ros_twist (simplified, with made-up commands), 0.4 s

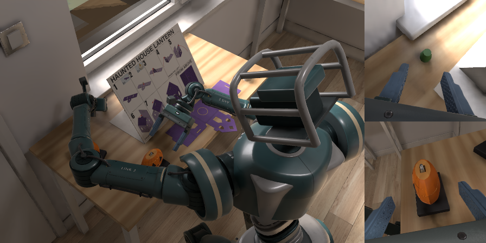R 377 194 114, -38 75 -54, 89 46 0, 98. L 657 362 93, 58 -28 -76, -44 -90 0, 50. Base. Camera -356 464 1139, 59 -27 -76, -42 -91 1

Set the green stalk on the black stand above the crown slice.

right_twist: {linear: {x: 0.000, y: 0.000, z: -0.001}, angular: {x: 0.00, y: 0.00, z: 0.00}}
right_gripper: {position: 0.098}
left_twist: {linear: {x: 0.004, y: -0.005, z: -0.060}, angular: {x: 0.00, y: 0.01, z: -0.03}}
left_gripper: {position: 0.050}
cmd_vel: {linear: {x: 0.000, y: 0.000}, angular: {z: 0.000}}
